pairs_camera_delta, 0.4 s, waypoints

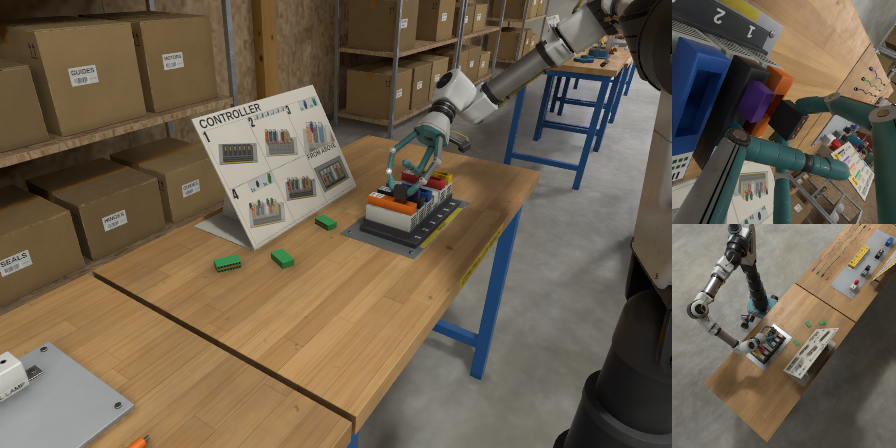R 147 -73 1032, -46 84 -28, -34 -46 -82, 50, tips 0 53 154, 19 7 198, -19 8 198. Base. Camera 1398, 2 -88 -48

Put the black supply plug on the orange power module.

position x=-1 y=+7 z=+4 rotation rx=+0.4 ry=-1.1 rz=-1.0 grip=-15 thumb thumb_x=+0 thumb_y=+0 thumb_z=+0 index index_x=-12 index_y=-2 index_z=-3 middle middle_x=+11 middle_y=-1 middle_z=-3 | base forward=+0 left=+0 turn_left=+0.0
